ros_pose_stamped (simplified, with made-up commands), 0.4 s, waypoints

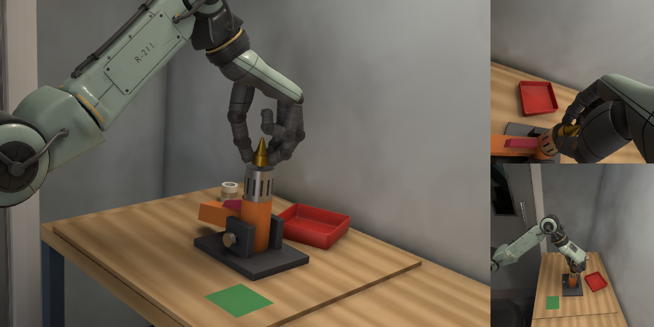R 715 -22 183, -1 -1 -100, 89 -45 0, 16, tips 26 37 148, 32 74 150, 7 71 149, -14 49 74. Camera 24 -684 450, 68 68 -29, 72 -69 8
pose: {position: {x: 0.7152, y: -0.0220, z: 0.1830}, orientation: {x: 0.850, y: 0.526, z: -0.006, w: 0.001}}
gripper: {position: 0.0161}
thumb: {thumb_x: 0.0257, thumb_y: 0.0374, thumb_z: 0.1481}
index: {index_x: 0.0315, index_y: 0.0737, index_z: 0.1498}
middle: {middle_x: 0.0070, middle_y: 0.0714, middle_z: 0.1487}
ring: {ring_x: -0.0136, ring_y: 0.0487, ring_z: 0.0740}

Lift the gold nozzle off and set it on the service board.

pose: {position: {x: 0.7178, y: -0.0198, z: 0.1836}, orientation: {x: 0.629, y: 0.778, z: 0.000, w: -0.002}}
gripper: {position: 0.0000}
thumb: {thumb_x: 0.0162, thumb_y: 0.0516, thumb_z: 0.1437}
index: {index_x: 0.0295, index_y: 0.0634, index_z: 0.1468}
middle: {middle_x: 0.0076, middle_y: 0.0673, middle_z: 0.1468}
ring: {ring_x: -0.0136, ring_y: 0.0501, ring_z: 0.0696}
